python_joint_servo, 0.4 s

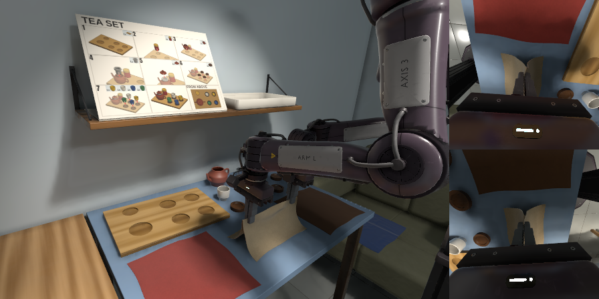R joints 7 4 -48 81 -36 -79 -7, 331 45 93, 3 0 -100, -100 0 -3, 2. L joints -20 9 3 101 -40 -75 -51, 328 240 93, 3 0 -100, 100 0 3, 2. Torso joints 930. Base. Camera -109 695 502, 74 -59 -31, -61 -79 5
right.servo_j([0.120, 0.069, -0.840, 1.409, -0.622, -1.380, -0.123])
right.gripper.move(0.002)
left.servo_j([-0.356, 0.155, 0.059, 1.755, -0.695, -1.317, -0.884])
left.gripper.move(0.002)
torso.move(0.930)
base.move(0.000, 0.000, 0.000)

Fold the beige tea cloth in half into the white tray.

right.servo_j([0.101, 0.109, -0.833, 1.593, -0.643, -1.479, -0.104])
right.gripper.move(0.000)
left.servo_j([-0.401, 0.110, 0.110, 1.928, -0.747, -1.357, -0.872])
left.gripper.move(0.000)
